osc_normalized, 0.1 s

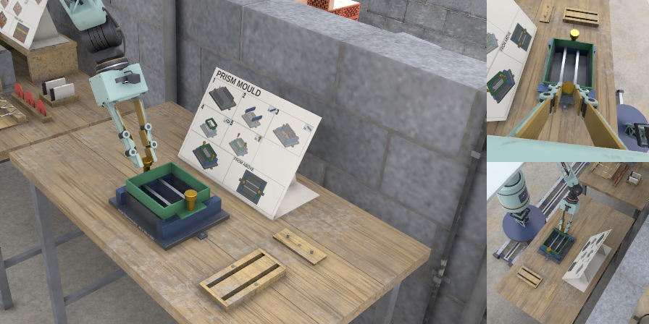R 686 -218 120, -4 -51 -86, -100 8 0, 30. Base. Camera -119 -1275 912, 64 56 -52, 68 -73 5

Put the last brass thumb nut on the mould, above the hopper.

[0.000, 0.000, 0.000, 0.000, 0.000, 0.000, 0.37, 0.000, 0.000, 0.000]
